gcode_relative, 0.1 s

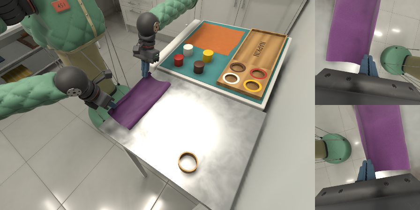R 623 -203 40, -3 34 -94, 100 8 0, 2. L 604 8 40, 4 -34 -94, -100 -9 -1, 2. Camera 1054 -334 532, -46 39 -80, 74 66 -10

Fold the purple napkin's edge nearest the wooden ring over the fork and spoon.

T1 G91 G1 X-1.1 Y-0.4 Z-4.1 A0.2 B-0.1 C0.0 S13.6
T2 G91 G1 X-1.5 Y0.0 Z-4.4 A0.0 B0.2 C0.0 S13.8
